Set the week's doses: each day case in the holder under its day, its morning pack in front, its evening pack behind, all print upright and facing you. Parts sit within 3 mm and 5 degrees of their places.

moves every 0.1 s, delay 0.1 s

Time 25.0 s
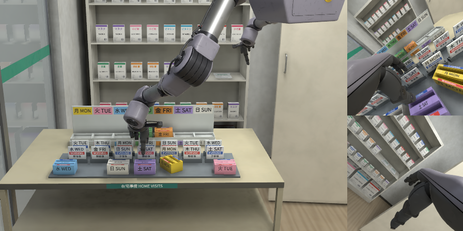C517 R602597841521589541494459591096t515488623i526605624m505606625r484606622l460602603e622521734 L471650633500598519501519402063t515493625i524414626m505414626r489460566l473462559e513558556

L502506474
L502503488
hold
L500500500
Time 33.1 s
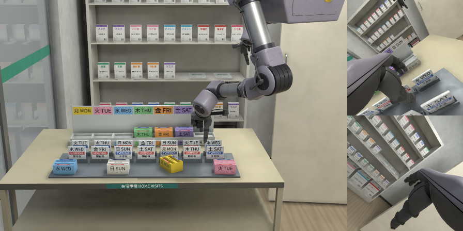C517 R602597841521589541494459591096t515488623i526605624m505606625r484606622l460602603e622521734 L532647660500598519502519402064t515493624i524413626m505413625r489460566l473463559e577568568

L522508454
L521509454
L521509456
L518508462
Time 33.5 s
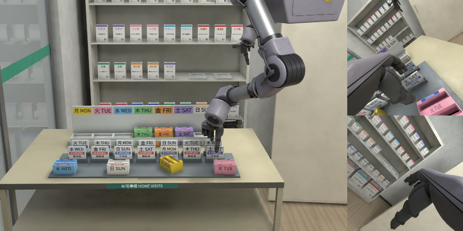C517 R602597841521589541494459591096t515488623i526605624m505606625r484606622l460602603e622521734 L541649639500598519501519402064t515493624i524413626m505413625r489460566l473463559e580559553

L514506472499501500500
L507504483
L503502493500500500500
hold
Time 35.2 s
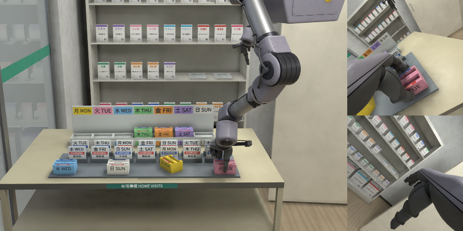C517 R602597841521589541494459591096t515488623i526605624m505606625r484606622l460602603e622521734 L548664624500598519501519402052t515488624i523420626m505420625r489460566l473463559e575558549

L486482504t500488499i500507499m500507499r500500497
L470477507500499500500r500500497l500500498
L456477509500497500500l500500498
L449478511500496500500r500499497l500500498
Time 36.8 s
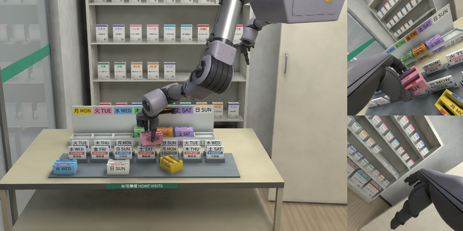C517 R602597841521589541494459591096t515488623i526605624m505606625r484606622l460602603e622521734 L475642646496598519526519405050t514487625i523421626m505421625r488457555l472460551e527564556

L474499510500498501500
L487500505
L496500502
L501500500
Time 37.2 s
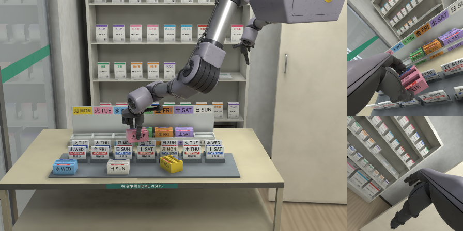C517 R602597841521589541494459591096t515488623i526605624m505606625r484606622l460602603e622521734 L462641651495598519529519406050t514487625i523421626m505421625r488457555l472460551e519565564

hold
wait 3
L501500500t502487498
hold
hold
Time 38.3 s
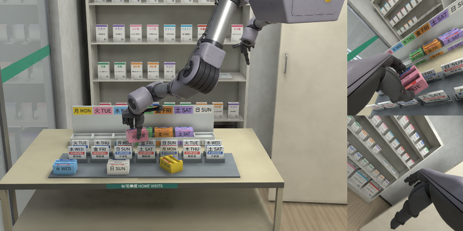C517 R602597841521589541494459591096t515488623i526605624m505606625r484606622l460602603e622521734 L463642652495598519528519406050t515486624i523421626m505421625r488457555l472460551e519565564

B522532475
B529541468
B534547463
B536550461
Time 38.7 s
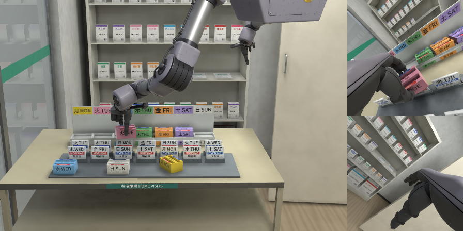C517 R602597842524589539501459591096t515488623i526605624m505606625r484606622l460602603e615521734 L447642665496598519520519404050t515486624i523421626m505421625r488457555l472460551e500565571

B536550461
B534548462
B531544465
Lt500488499i500506499 B526536471
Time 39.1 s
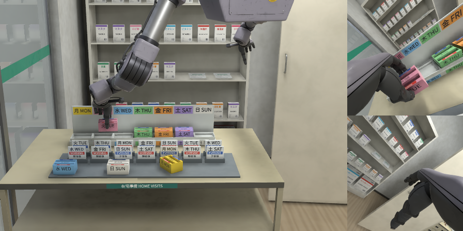C517 R601597844529589536512459590096t515488623i526605624m505606625r484606622l460602603e602521735 L427641686498598519509519402050t515486624i523421626m505421625r488457555l472460551e469565586

B519527479
B511517487
hold
hold
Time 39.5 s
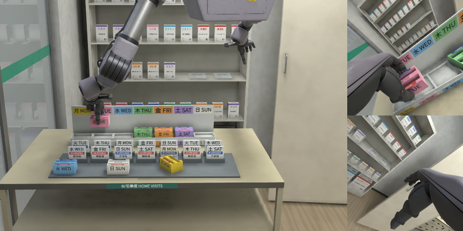C517 R601597844531589535517459590096t515488623i526605624m505606625r484606622l460602603e595521736 L419641696499598519504519402050t515487624i523421625m505421625r488457555l472460551e452565597

hold
hold
hold
hold
L500513507
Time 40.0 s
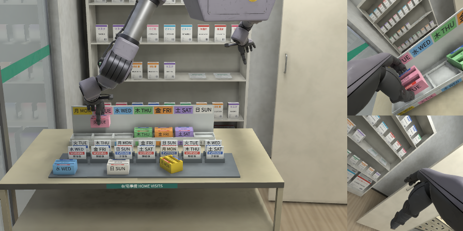C517 R602597844531589535517459590096t515488623i526605624m505606625r484606622l460602603e595521736 L419641696499598519504519402050t514487624i523421625m505421625r488457555l472460551e452565597

L501526514500500501500
L502530516
L501527510
L500520505
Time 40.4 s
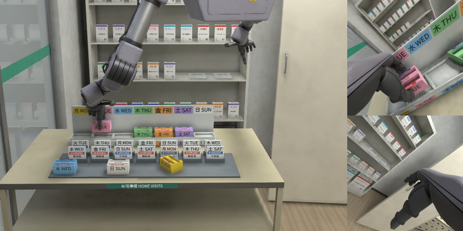C517 R602597844531589535517459590096t515488623i526605624m505606625r484606622l460602603e595521736 L420650701499598520504520402050t514487624i523421625m505421625r488457555l472460551e456570605

L500513501
L499509499
L499508500
hold
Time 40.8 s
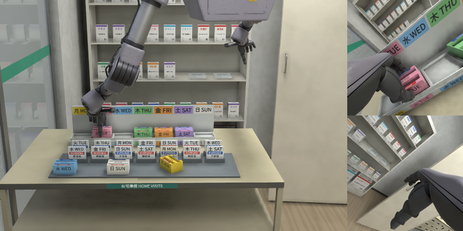C517 R602597844531589535517459590096t515488623i526605624m505606625r484606622l460602603e595521736 L420657702499598519504519402050t514487624i523421625m505421625r488457555l472460551e457571611

hold
L500500499
hold
Lt501490499i500504500m500504499
Lt500497500i500501500m500502500
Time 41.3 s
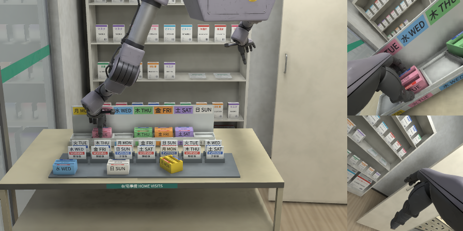C517 R602597844531589535517459590096t515488623i526605624m505606625r484606622l460602603e595521736 L420658702499598519504519402050t514487624i523421625m505421625r488457555l472460551e457572612

L500499500t500501500i500499500m500499500
L500498499
L500496499t500501500i500499500m500499500
L500489499i500499500m500499500
L500481499t500503500i500497500m500497500
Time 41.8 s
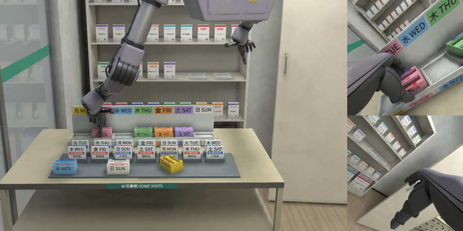C517 R602597844531589535517459590096t515488623i526605624m505606625r484606622l460602603e595521736 L420657701499598519504519402054t514489624i524420625m505420625r488457555l472460551e457571611

L500473498i500497500m500496500r500501501l500500501
L500469496i500497500m500497500r500502505l500501504
L501478497t501500500r500503506l501502505
Lr500502507l501502506
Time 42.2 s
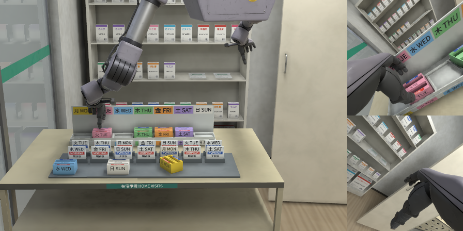C517 R602597844531589535517459590096t515488623i526605624m505606625r484606622l460602603e595521736 L420646700498598519504519402059t514491624i524417625m505416625r488458557l472460552e455569603

Lr500501505
Lr500500504l500500503
L501500499t500502500i500498500m500498500
L509500492500502500500i500497500m500497500l500500501
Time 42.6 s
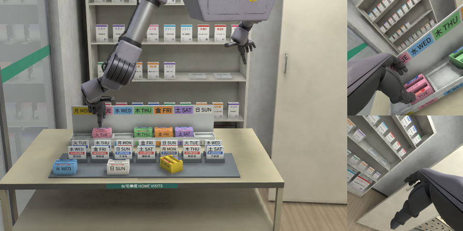C517 R602597844531589535517459590096t515488623i526605624m505606625r484606622l460602603e595521736 L420645700499598519504519402059t515491624i524416625m505416625r489460565l473462559e455568602

L519500483500505500500t500502500r500500501
L529500473500508500500
L536499467500511500500
L540500464500514500500
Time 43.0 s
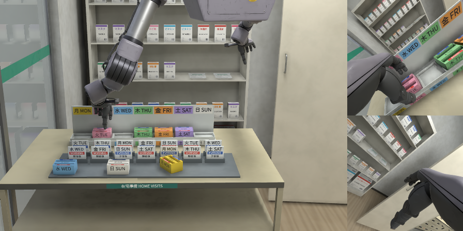C517 R602597844531589535517459590096t515488623i526605624m505606625r484606622l460602603e595521736 L429644692500598519495519402064t515493624i524413625m505413625r489460566l473462559e456567595

L541500464500516499500
L540501464500517499500
L540502464500518499500
L541502464500518499500
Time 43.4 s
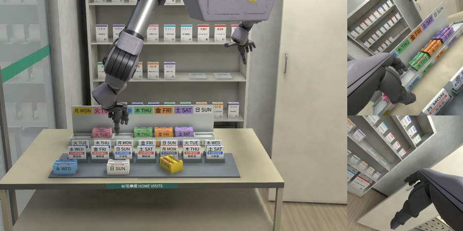C517 R602597844531589535517459590096t515488623i526605624m505606625r484606622l460602603e595521736 L447645676504598519472519406064t515493624i524413625m505413625r489460566l473462559e458560581

L541503465500519499500
L540504465500519499500
L540504464500520499500
L540505464500519499500
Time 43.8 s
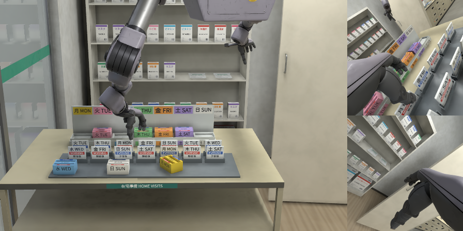C517 R602597844531589535517459590096t515488623i526605624m505606625r484606622l460602603e595521736 L464646661509598517448520417064t515493624i524413625m505413625r489460566l473462559e461555572

L541507464499518499500
L541508465499517499500
L540509465500516500500
L539510465500514500500
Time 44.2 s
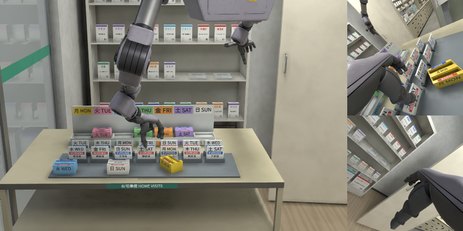C517 R602597844531589535517459590096t515488623i526605624m505606625r484606622l460602603e595521736 L481649645514598514428519433064t515493624i524413625m505413625r489460566l473462559e470553566

L537510467499512499500
L530508475499508499500
L520505483500505500500
L510502491
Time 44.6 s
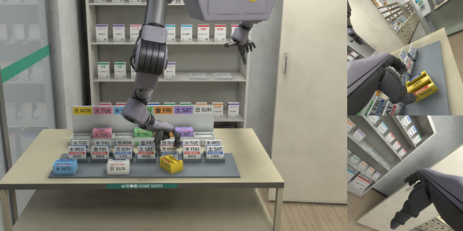C517 R602597844531589535517459590096t515488623i526605624m505606625r484606622l460602603e595521736 L495652632516598511419520444064t515493624i524413625m505413625r489460566l473462559e482552562

hold
hold
hold
L501512499499501500500t500497500i500503500m500504500
L502524498t500495500i500505500m500505500
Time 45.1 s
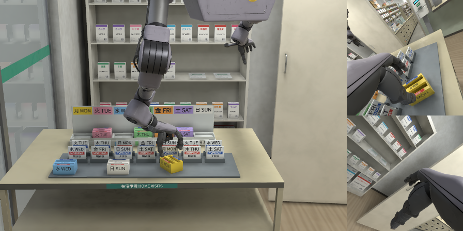C517 R602597844531589535517459590096t515488623i526605624m505606625r484606622l460602603e595521736 L497653631516598511419519445064t515493624i524413625m505413625r489460566l473462559e485552562

L502527500499500499500m500505500
L500522500t500496500i500505500m500505500
L500513500t500496500i500505500m500505500
L500505500t500496500i500505500m500505500
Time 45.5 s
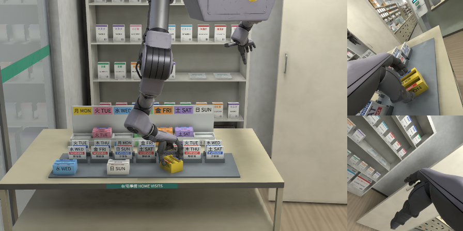C517 R602597844531589535517459590096t515488623i526605624m505606625r484606622l460602603e595521736 L498663630517598510418519446054t515488624i524419625m505419625r489460566l473462559e486558568

Lt500499500i500501500m500501500
Lt501494500i500502500m500502499r500500499l500500499
Lt501490499i500504500m500504499r500500497l500500497
L500499499t501488499i500505500m500506499
L500489500t501488499i499507499m500507499r500500497l500500498
L499475500r500500497l500500498
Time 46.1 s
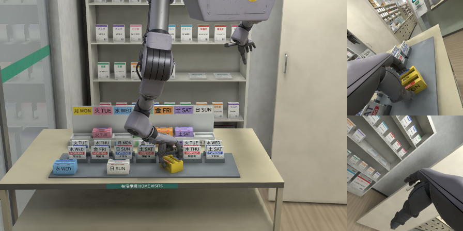C517 R602597844531589535517459590096t515488623i526605624m505606625r484606622l460602603e595521736 L498664630516598510418519446051t515486624i523420626m505420625r489460564l473462557e486558568

L496461500l500500498
L491454501r500500497l500500498
L478458506500497500500
L465466511500494500500r500499497l500499498
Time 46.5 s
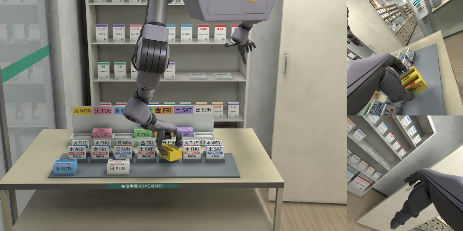C517 R602597844531589535517459590096t515488623i526605624m505606625r484606622l460602603e595521736 L496649631516598510418519446050t515487625i523421625m505421625r489460560l473462555e482550560

L456476517501490500500
L454486522501487500500
L455493527500486500500r500499498l500499498
L456497530500486500500
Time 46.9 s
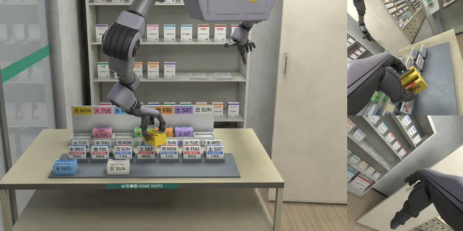C517 R602597844531589535517459590096t515488623i526605624m505606625r484606622l460602603e595521736 L479638637515598512426519435050t515487625i523421625m505421625r488459558l473461553e458540559

L456500532501485500500
L457501532501485500500
L458502533500485501500
L458502534500485501500
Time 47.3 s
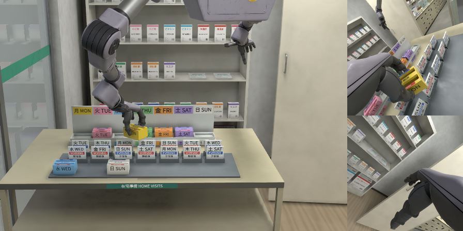C517 R602597844531589535517459590096t515488623i526605624m505606625r484606622l460602603e595521736 L460637651513598515442520421050t515487625i523421625m505421625r488458556l472461551e445539567

L458502533500485501500
L457502533500485501500
L459503532500485500500
L459503532500485500500
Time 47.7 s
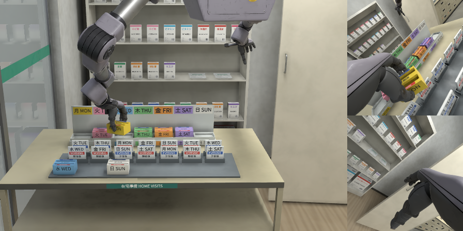C517 R602597844531589535517459590096t515488623i526605624m505606625r484606622l460602603e595521736 L441638666508598517461519410050t515487625i523421625m505421625r488458556l472461551e441544575

L457503532500485501500
L457504532500485501500
L457505532500486501500
L458506532500487501500
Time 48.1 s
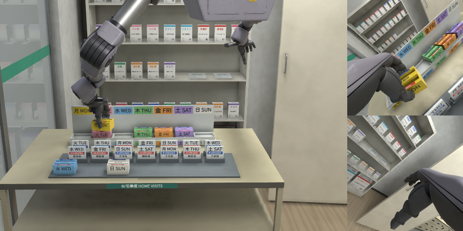C517 R602597844531589535517459590096t515488623i526605624m505606625r484606622l460602603e595521736 L423639680505598518482519403050t515487625i523421625m505421625r488458556l472461551e440552586

L458507532500488501500
L459509532500489501500
L464513528500493501500
L470518524500496501500
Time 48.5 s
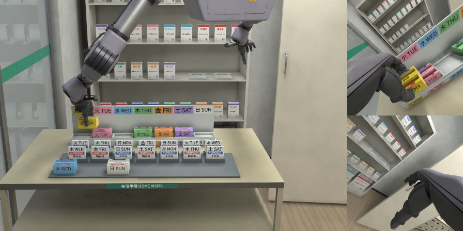C517 R602597844531589535517459590096t515488623i526605624m505606625r484606622l460602603e595521736 L405642694502598519500519402050t515487625i523421625m505421625r488458556l472461551e440560602

L482521514
L494520505
L500513500
hold
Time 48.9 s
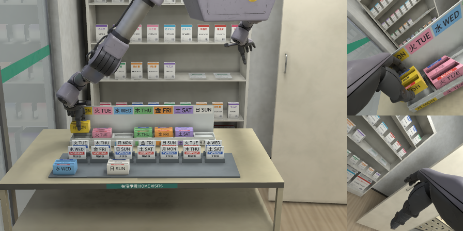C517 R602597844531589535517459590096t515488623i526605624m505606625r484606622l460602603e595521736 L397650701501598519503519402050t515487625i523421625m505421625r488458556l472461551e441563618

hold
hold
hold
hold
L502506500
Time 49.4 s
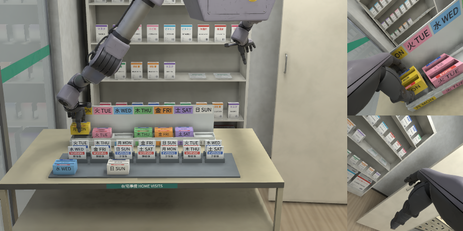C517 R602597844531589535517459590096t515488623i526605624m505606625r484606622l460602603e595521736 L397651701500598519503519402050t515487625i523421625m505421625r488458556l472461551e441564619

L503512500501500500500
L502512500
L500510500
L500509500
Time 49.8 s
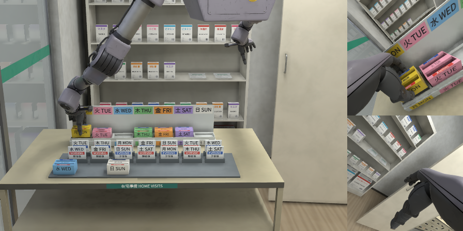C517 R602597844531589535517459590096t515488623i526605624m505606625r484606622l460602603e595521736 L397655701500598520503520402050t515487625i523421625m505421625r488458556l472461551e442564621

L501508500
L500504500
hold
hold
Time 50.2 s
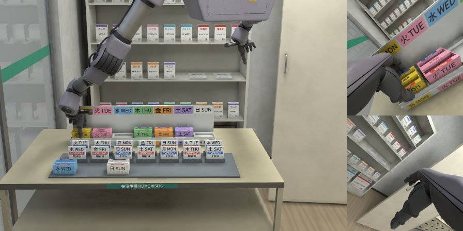C517 R602597844531589535517459590096t515488623i526605624m505606625r484606622l460602603e595521736 L398658701500598520503520402050t515487625i523421625m505421625r488458556l472461551e442564625

Lt500494500i500503500m500503500
L500500499t500501500i500501500m500501500
L500498499i500499500m500499500
L500496499
L499489499t501500500i500499500m500499500
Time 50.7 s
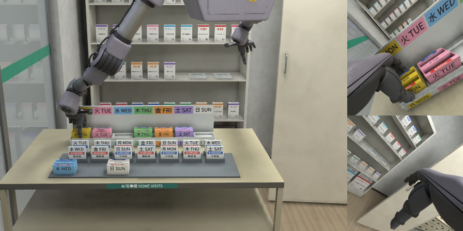C517 R602597844531589535517459590096t515488623i526605624m505606625r484606622l460602603e595521736 L398658701500598520503520402053t515489625i523420625m505420626r488458556l472461551e442564624

L499481499t500501500i500498500m500499500
L499472497t500504500i500496500m500496500
L500469496t500502500r500501504l500501503
L501479497r500502506l501502505
